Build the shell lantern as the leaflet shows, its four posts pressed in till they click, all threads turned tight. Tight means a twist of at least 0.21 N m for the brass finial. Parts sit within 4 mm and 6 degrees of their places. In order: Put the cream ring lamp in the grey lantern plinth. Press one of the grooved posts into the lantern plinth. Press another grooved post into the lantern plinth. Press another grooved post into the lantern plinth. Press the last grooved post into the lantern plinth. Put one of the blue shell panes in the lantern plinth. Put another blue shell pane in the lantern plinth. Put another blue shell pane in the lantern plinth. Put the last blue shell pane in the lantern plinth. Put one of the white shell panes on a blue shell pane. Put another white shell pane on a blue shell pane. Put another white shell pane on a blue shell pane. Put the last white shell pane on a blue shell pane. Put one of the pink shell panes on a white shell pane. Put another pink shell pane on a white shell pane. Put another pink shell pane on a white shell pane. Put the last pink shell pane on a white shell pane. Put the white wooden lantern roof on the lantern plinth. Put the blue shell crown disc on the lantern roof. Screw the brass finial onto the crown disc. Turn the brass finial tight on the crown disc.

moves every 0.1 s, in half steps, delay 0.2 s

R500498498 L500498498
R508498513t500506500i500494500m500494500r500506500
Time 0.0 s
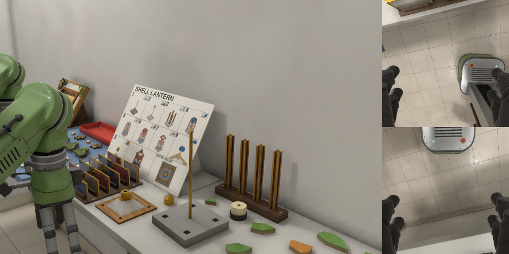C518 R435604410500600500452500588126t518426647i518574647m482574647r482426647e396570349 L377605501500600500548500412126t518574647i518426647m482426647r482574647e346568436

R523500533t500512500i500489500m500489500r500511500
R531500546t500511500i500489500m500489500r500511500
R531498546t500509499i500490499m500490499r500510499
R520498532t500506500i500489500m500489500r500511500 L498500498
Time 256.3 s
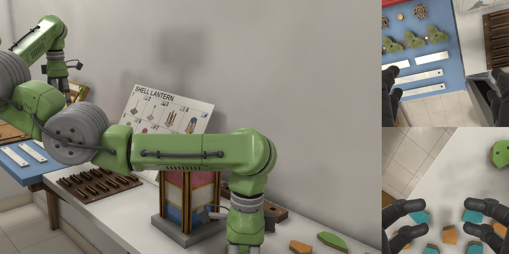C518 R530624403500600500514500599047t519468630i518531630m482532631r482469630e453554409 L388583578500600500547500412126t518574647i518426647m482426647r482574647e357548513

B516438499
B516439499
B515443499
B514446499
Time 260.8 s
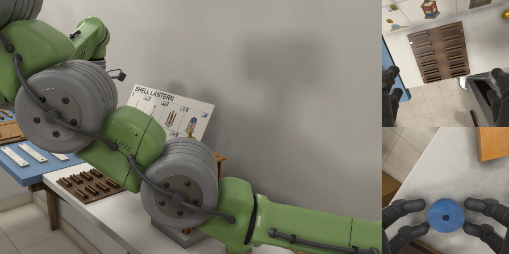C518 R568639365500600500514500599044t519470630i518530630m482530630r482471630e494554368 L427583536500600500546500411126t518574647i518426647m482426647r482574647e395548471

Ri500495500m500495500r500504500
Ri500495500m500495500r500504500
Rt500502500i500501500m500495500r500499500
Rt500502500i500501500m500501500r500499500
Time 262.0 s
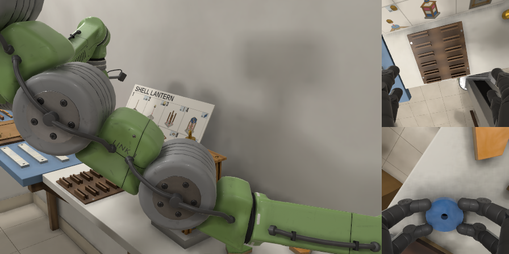C518 R568634365500600500514500599032t519475630i518523630m482522631r482475630e492555368 L427583535500600500546500411126t518574647i518426647m482426647r482574647e395548471

R465458551
R453454571t500502499i500497499r500504498
R448448580i500496499m500496498r500505498
R445446584
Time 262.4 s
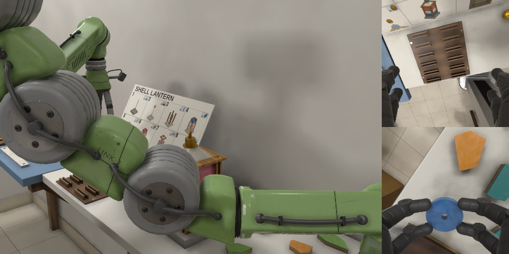C518 R562625375501600500514500599032t519475630i518523630m482522631r482475630e484559372 L427583535500600500546500411126t518574647i518426647m482426647r482574647e395548471

R443446584
R443446584
R445446584
R447446584
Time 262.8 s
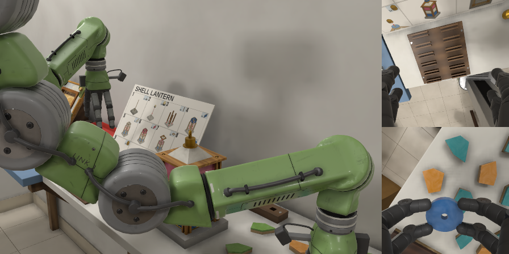C518 R550614392501600500514500599032t519475630i518523630m482522630r482475630e474562378 L427583536500600500546500411126t518574647i518426647m482426647r482574647e395548471

R445446586500500502500
R445444586
R445444584
R445446584
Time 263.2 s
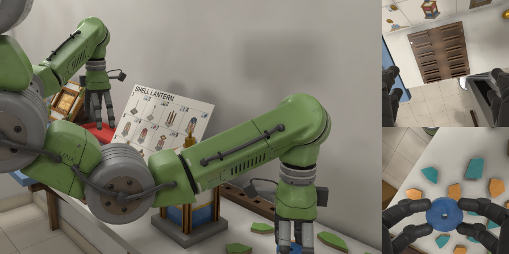C518 R539602410501600500514500599032t519475630i518523630m482522630r482475630e469560384 L427583536500600500546500411126t518574647i518426647m482426647r482574647e395548471

R445446584
R445446584
R447446584
R445446582
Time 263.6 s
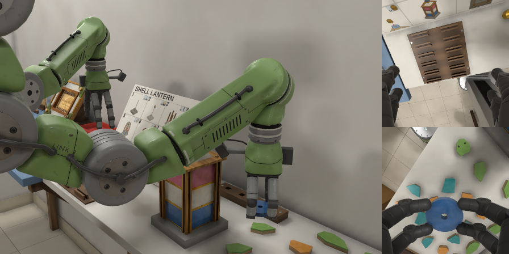C518 R529592426501600500514500599032t519475630i518523630m482522630r482475630e466555390 L427583536500600500546500411126t518574647i518426647m482426647r482574647e395548471

R445446582i500497499m500497499r500504499
R445446582r500503499
R445444582i500498499m500498499
R447444582
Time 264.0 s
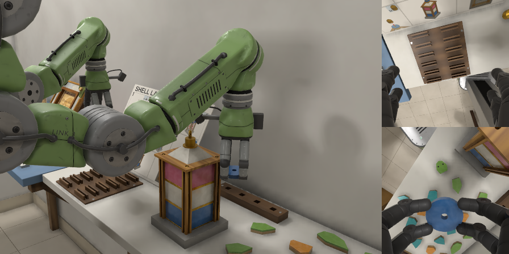C518 R517581444501600499514501599032t519475630i518523630m482522630r482475630e463545397 L427583536500600500546500411126t518574647i518426647m482426647r482574647e395548471

R447448582t500501500
R447462582i500497499m500497499
R448476578t500502500r500504499
R456488562r500503499
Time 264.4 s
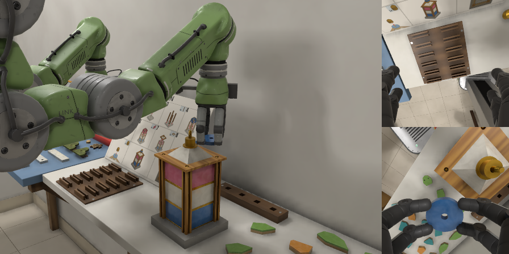C518 R506570462500600499514501599032t519475630i518524630m482522630r482475630e461535406 L427583536500600500546500411126t518574647i518426647m482426647r482574647e395548471

R468496545t500502499r500504499
R481506525r500503499
R489514510t500501499
hold
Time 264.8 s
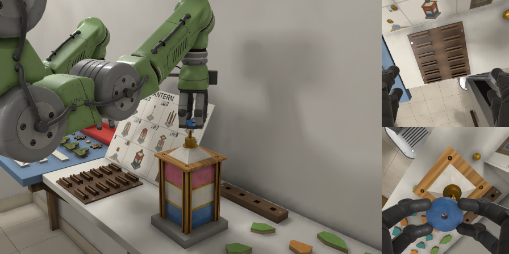C518 R497569475500600499514501599032t519476630i518524630m482522630r482475630e460534413 L427583536500600500546500411126t518574647i518426647m482426647r482574647e395548471

hold
R499500496
hold
R500500498
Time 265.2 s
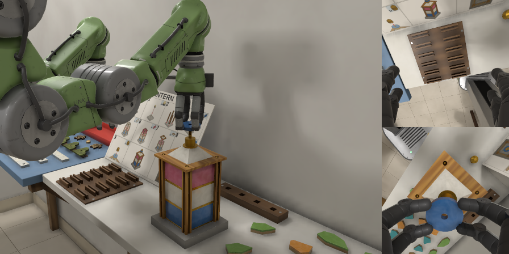C518 R497570475500600500514500599032t519475630i518523630m482522630r482475630e460536413 L427583536500600500546500411126t518574647i518426647m482426647r482574647e395548471

R500502502498500500500
R501506506
R501504504498500498500
R498504498e498496502
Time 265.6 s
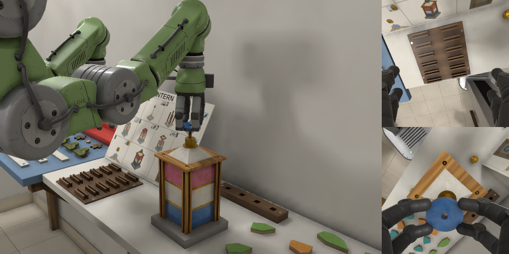C518 R497571476500600499514501599032t519475630i518523630m482522630r482475630e461536414 L427583536500600500546500411126t518574647i518426647m482426647r482574647e395548471

R497504496e498496498
R497508496e500502500
R499510496e500506500
R499510496e500504500
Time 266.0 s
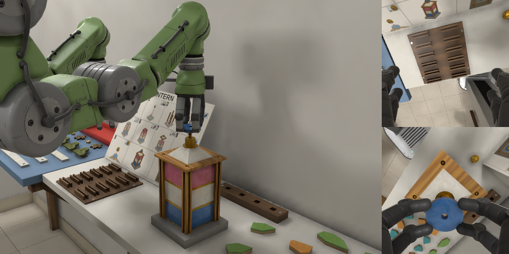C518 R497573477501600498514502599032t519475630i518523630m482522630r482475630e460535414 L427583536500600500546500411126t518574647i518426647m482426647r482574647e395547471

R500506498e500502500
Re500500502
hold
hold
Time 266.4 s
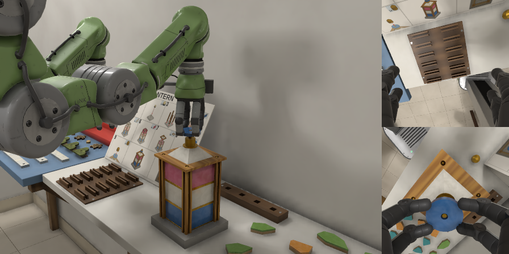C518 R497575477501600498514502599032t519475630i518523630m482522630r482475630e460536414 L427583536500600500546500411126t518574647i518426647m482426647r482574647e395547471

hold
R499498496
R501498494
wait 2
R499500496
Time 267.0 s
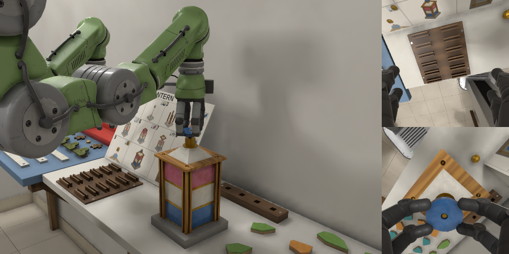C518 R497575476501600498514502599032t519475630i518523630m482522630r482475630e460536414 L427583536500600500546500411126t518574647i518426647m482426647r482574647e395547471

hold
Rt500502499r500504499
R499504496m500498499r500503499
R499510496e500504500
R499514496e499500496 Le500502502
R499514496m500497499e500504498
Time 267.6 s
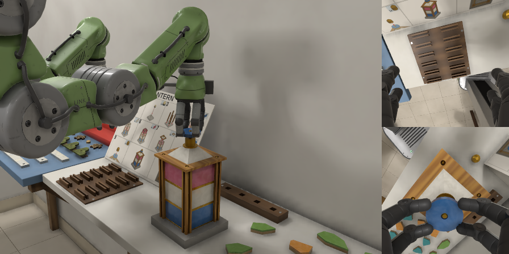C518 R497576476501600498514502599032t519475630i518523630m482522630r482475630e460537414 L427583536500600500546500411126t518574647i518426647m482426647r482574647e395547471

R499512496r500503499e500506500
hold
Rm500498500r500502500
hold
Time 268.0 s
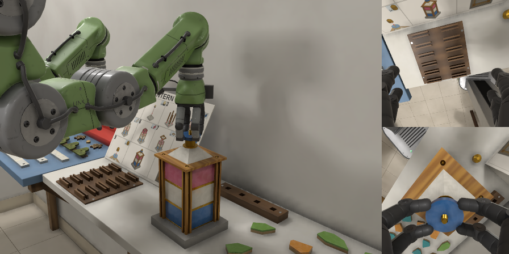C518 R497578476501600498514502599031t519476630i518523630m482522630r482476630e460537413 L427583536500600500546500411126t518574647i518426647m482426647r482574647e396548471

Rt500501500i500498500m500499500
Rt500498504i500504506m500504505r500496505
Rt500482514i500520515m500521515r500481515
Rt500465517i500539517m500540517r500462517
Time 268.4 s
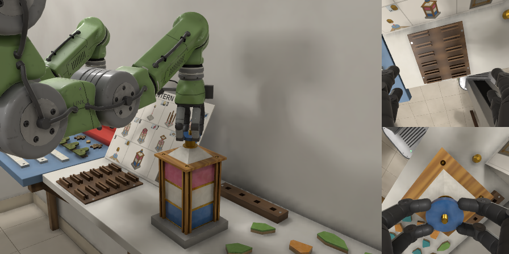C518 R497578476501600498514502599036t519474633i518526634m482525634r482473633e460537413 L427583536500600500546500411126t518574647i518426647m482426647r482574647e395548471

Rt500457511i500543509m500544509r500458510
Rm500530501r500471502
Ri500514498m500515498r500486498
Rt499495499
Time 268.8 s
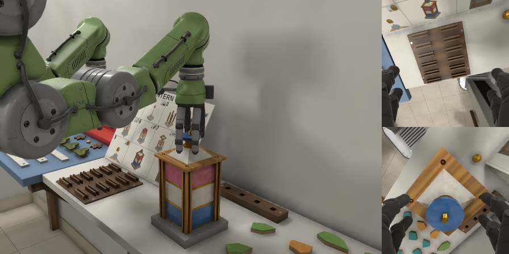C518 R497578476501600498514502599125t519429648i518571647m482571647r482428647e460537413 L427583536500600500546500411126t518574647i518426647m482426647r482574647e395548471

hold
R499496496t500504499i500497500m500497500r500503500
R499480496t500511500i500491500m500491500r500509500
R500464498t500512500i500488500m500488500r500512500
R498462498500498500500t500510500i500489500m500489500r500511500
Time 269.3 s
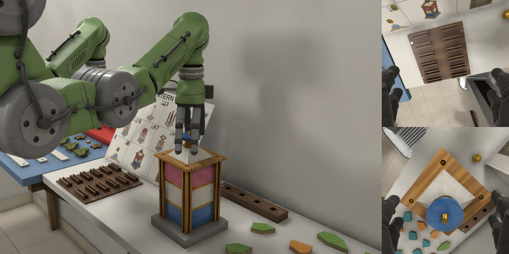C518 R497576476501600498514502599121t518432647i518569647m482570647r482431647e460536413 L427583536500600500546500411126t518574647i518426647m482426647r482574647e395548471

R496466501500494500500t500506500i500489500m500489500r500511500
R493472507500488500500t500504500i500489500m500489500r500511500
R488476514500480500500t500504500i500489500m500489500r500511500
R484484518500470500500t500506500i500489500m500489500r500511500
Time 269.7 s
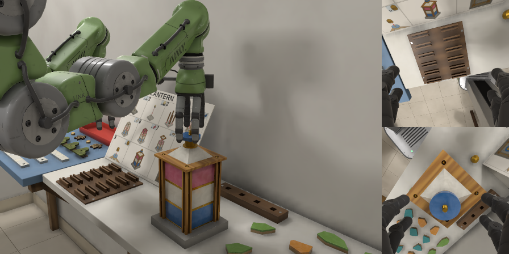C518 R497570477501600498511502599098t518442647i518556647m482557647r482443647e460531415 L427583536500600500546500411126t518574647i518426647m482426647r482574647e395548471

R483490523500464500500t500507500i500489500m500488500r500512500
R481494525500462502500t500508500i500488500m500488500r500512500
R481496525502462500500t500508500i500488500m500488500r500512500
R481496523502462500500t500509500i500488500m500488500r500512500
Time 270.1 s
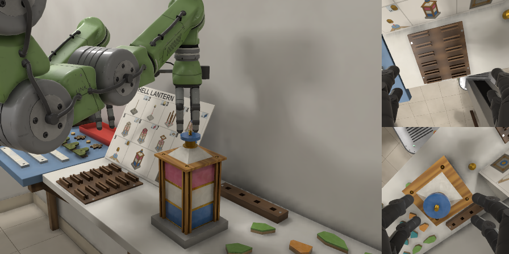C518 R494567482501600498488502599077t518450647i518543647m482543647r482457647e459527418 L427583536500600500546500411126t518574647i518426647m482426647r482574647e395548471

R481496523502460500500t500509500i500490500m500489500r500511500
R479496523500460500500t500510500i500495500m500495500r500505500
R481496525500462500500t500512500i500496500m500496500r500504500
R481498525500462500500t500501499i500497499m500497499r500503499
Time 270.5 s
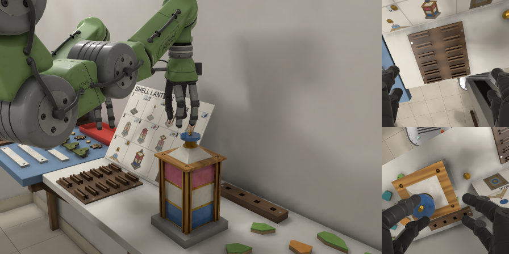C518 R490567487501600499460502592053t518461647i518530647m482530647r482471647e458525421 L427583536500600500546500411126t518574647i518426647m482426647r482574647e395548471

R481502523502462500500t500504499i500491498m500491498r500509498
R480504519502462500500t500505500i500499500m500499500r500501500
R480510517500462502500t500505500i500497500m500497500r500503500
R482512517500462502500t500501500i500504501m500504501r500496501
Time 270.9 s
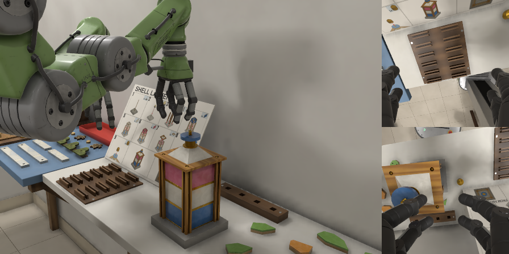C518 R486567493501600499436502577040t518468646i518524646m482524646r482476646e457524425 L427583536500600500546500411126t518574647i518426647m482426647r482574647e395548471

R482516515502462500500t500501500
R484520512502460500500
R483524510500460500500t500502500i500501500m500501500
R483528510500462500500
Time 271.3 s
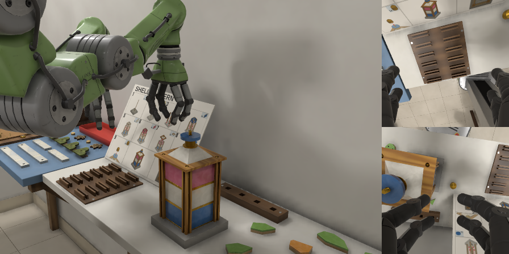C518 R482571497501600499415501553039t518472647i518527647m482527647r482474647e455525427 L427583536500600500546500411126t518574647i518426647m482426647r482574647e395548471

R483532508502462500500
R483536506502462500500
R482536504500462500500
R482536504500462500500
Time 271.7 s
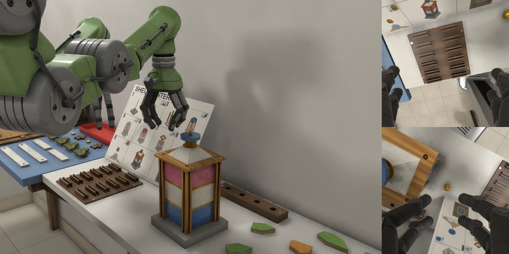C518 R479578500501600500404501527038t518473647i518527647m482527647r482473647e454527428 L427583536500600500546500411126t518574647i518426647m482426647r482574647e395548471

R483536506502462502500
R483538506502462502500
R485538506500462500500
R485538506500462500500
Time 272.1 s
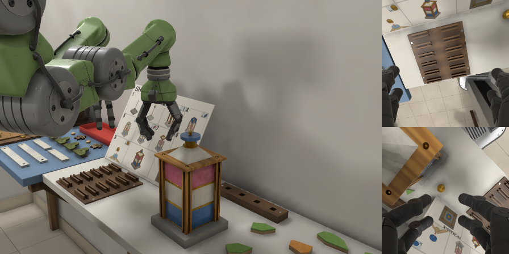C518 R475586502500600500400500499038t518473647i518527647m482527647r482473647e452531428 L427583536500600500546500411126t518574647i518426647m482426647r482574647e395548471

R483536506502462500500
R483536506502460500500
R482536504502460500500
R485536506500462500500e495498507 Le500502502
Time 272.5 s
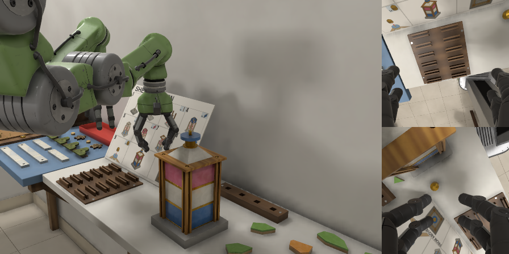C518 R472593504500600500403500475038t518473647i518527647m482527647r482473647e451533429 L427583536500600500546500411126t518574647i518426647m482426647r482574647e395548471

R484538504500462500500e495500509
R487536506502462500500e497506508
R488534504502462500500e497514506
R492530503500462500500e499516506
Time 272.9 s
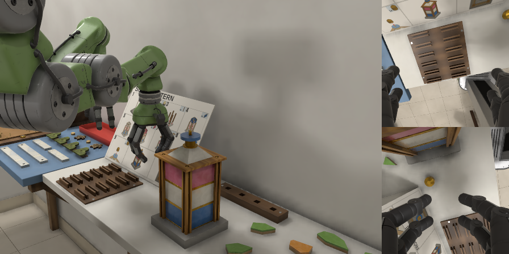C518 R469601505500600500415500448038t518473647i518527647m482527647r482473647e450534431 L427583536500600500546500411126t518574647i518426647m482426647r482574647e396548471

R496532501500462500500
R500530500502462500500
R504526499502462500500
R510526497500462500500
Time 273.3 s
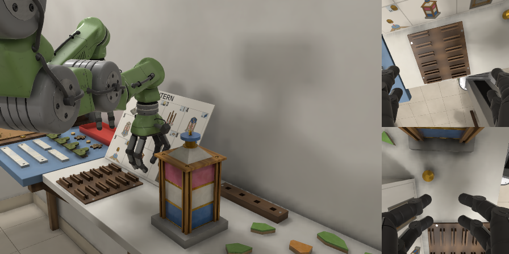C518 R468609507500600500432500426038t518473647i518527647m482527647r482473647e450537432 L427583536500600500546500411126t518574647i518426647m482426647r482574647e396548471

R512524496500460500500
R516522496500460500500
R517522494500462500500
R521520491502462500500
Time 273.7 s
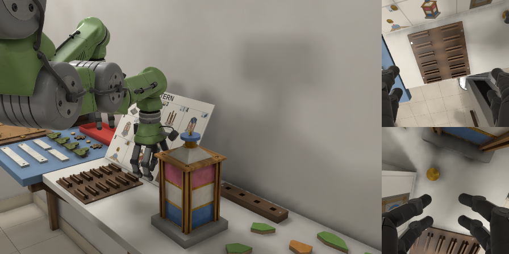C518 R470614507500600500457500410038t518473647i518527647m482527647r482473647e451537433 L427583536500600500546500411126t518574647i518426647m482426647r482574647e396548471

R521518491502464500500
R513510494500478500500
R504502497500492500500
hold
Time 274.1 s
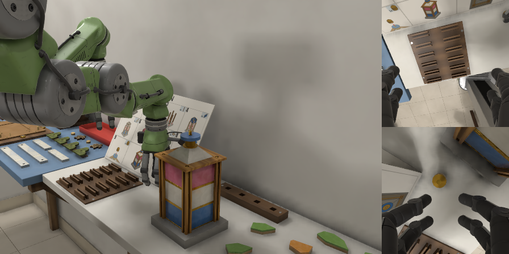C518 R475619506500600500482500402038t518473647i518527647m482527647r482473647e453537434 L427583536500600500546500411126t518574647i518426647m482426647r482574647e396548471

hold
R509506495500486500500
R517514492500472500500
R519514491500470500500
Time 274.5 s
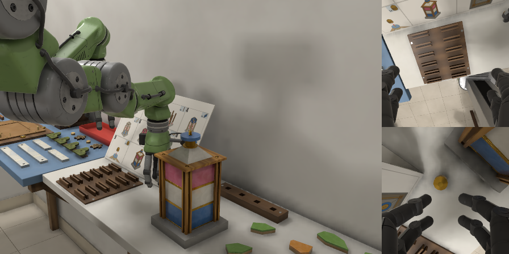C518 R475619506500600500484500401038t518473647i518527647m482527647r482473647e454537434 L427583536500600500546500411126t518574647i518426647m482426647r482574647e396548471

R515508494502478500500
R507504495502488500500
R501502496500496500500
hold
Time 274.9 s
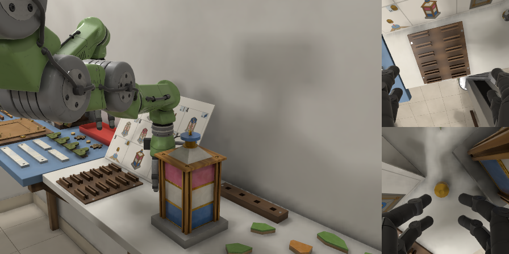C518 R479622505500600500503500400038t518473647i518527647m482527647r482473647e456537434 L427583536500600500546500411126t518574647i518426647m482426647r482574647e396548471

hold
R494526503500492500500
R491552507502486500500
R493560505502490500500
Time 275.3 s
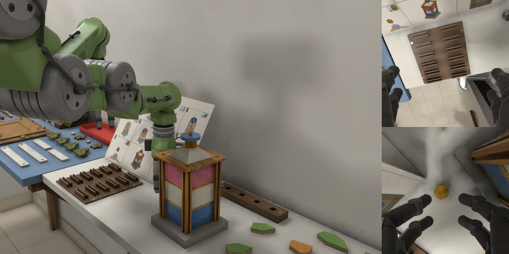C518 R478624506500600500506500400038t518473647i518527647m482527647r482473647e456536436 L427583536500600500546500411126t518574647i518426647m482426647r482574647e396548471

R496548503502496500500
R498528498e501508508
Re500510498
hold
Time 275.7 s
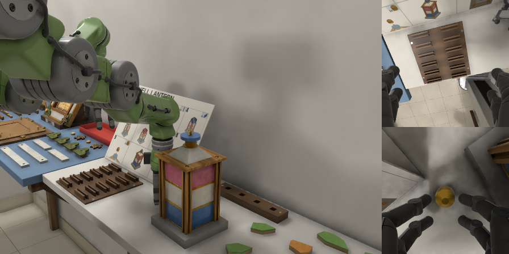C518 R477634507500600500510500401038t518473647i518527647m482527647r482473647e457537440 L427583536500600500546500411126t518574647i518426647m482426647r482574647e396548471

hold
hold
hold
Rt500505500i500495500m500495500r500505500
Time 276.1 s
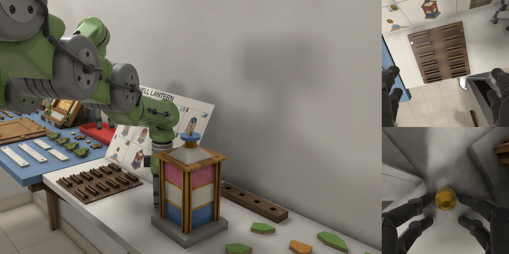C518 R477635507500600501510501401038t518473647i518527647m482527647r482473647e457538440 L427583536500600500546500411126t518574647i518426647m482426647r482574647e396548471

Rt500510500
Rt500505500i500495500m500495500r500505500
Rt500505500i500495500m500495500r500505500
Rt500501500i500499500m500495500r500505500
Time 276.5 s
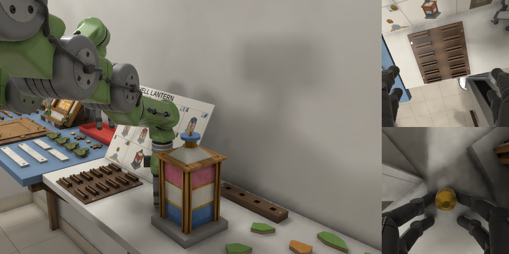C518 R477635507500600500510501401027t518480647i518523647m482522647r482478647e457538440 L427583536500600500546500411126t518574647i518426647m482426647r482574647e396548471

Rt500506498i500492498m500492498r500508498
Rt500518492i500474489m500476489r500524489
Rt500528485i500461478m500465479r500535479
R500480498500498500500t500526487i500463480m500473484r500527484e497514490
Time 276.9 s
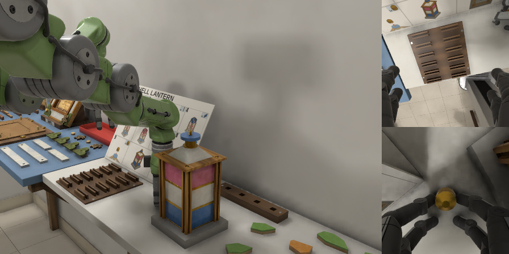C518 R477635507500600500510500401023t518482646i518521646m482511644r482489644e457538440 L427583536500600500546500411126t518574647i518426647m482426647r482574647e396548471

R499450496t500525488i500465482m500482490r500519490e490534473
R499422494500490500500t500523490i500467484m500484492r500517492
R497404494500478500500t500522491i500468485m500485493r500515493
R499396494500468500500t500521491i500469486m500486493r500514493
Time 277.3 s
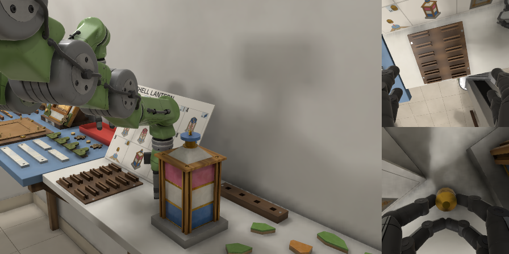C518 R477626507500600500514500401021t518483646i518520646m482505641r482495641e455543435 L427583536500600500546500411126t518574647i518426647m482426647r482574647e395548471

R501394494500464500500t500520492i500471488m500487494r500512494
R506394487498462500500t500518493i500474490m500490496r500509496
R509396479498462500500t500516494i500476491m500492497r500507497
R516400466498462500500t500513495i500479492m500495498r500505498
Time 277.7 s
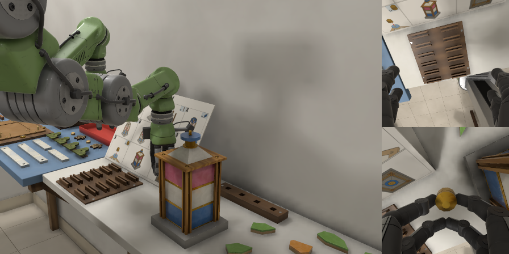C518 R478604505500600501537501407022t518483646i518521646m482506642r482495642e454540431 L427583536500600500546500411126t518574647i518426647m482426647r482574647e396548471

R522404455498464500500t500511496i500483494m500498499r500502499
R525406446498466500500t500509497i500486495m500501500r500499500
R524408442498466500500t500508497i500488496m500503501r500497501
R526412442498466500500t500507497i500489496m500503501r500497501
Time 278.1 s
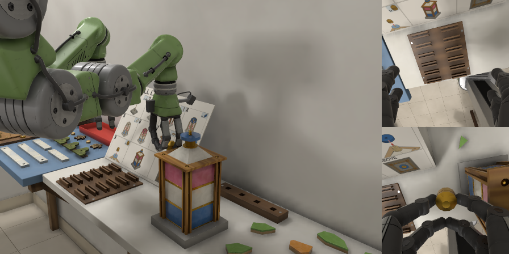C518 R482584497500600501560501420023t518482647i518521647m482507642r482493642e455534425 L427583536500600500546500411126t518574647i518426647m482426647r482574647e395548471

R527416444498466498500t500507498i500489497m500503501r500497501
R528428442498466500500t500509497i500487496m500500501r500499500
R532446435498466500500t500511496i500484494m500496498r500504498
R533468431498470500500
